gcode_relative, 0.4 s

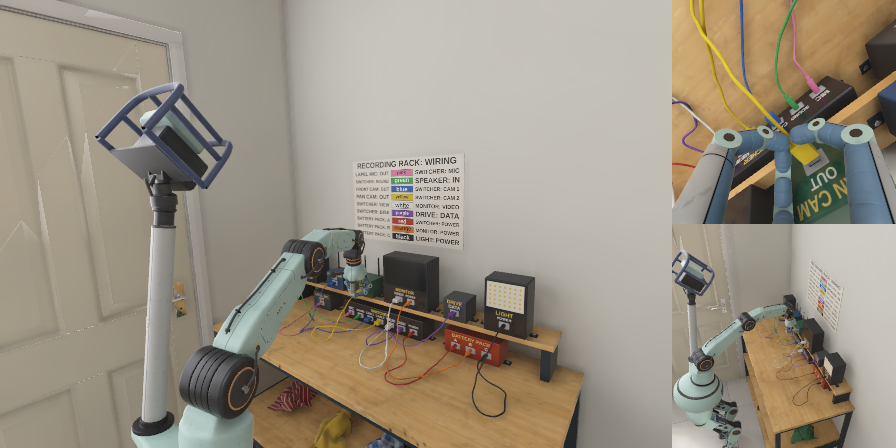R 663 216 132, 18 9 -98, 91 35 20, 5, tips 0 -2 131, 15 7 133, -11 5 131. Base. Camera -325 -626 628, 72 68 -15, 68 -73 -5

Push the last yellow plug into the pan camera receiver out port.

G91 G1 X3.4 Y0.4 Z2.2 A-0.1 B-2.1 C0.0 S0.0
M100 (thumb) 0.0 2.8 -1.5
M100 (index) -2.6 -1.9 -1.6
M100 (middle) 3.4 -1.6 -1.4
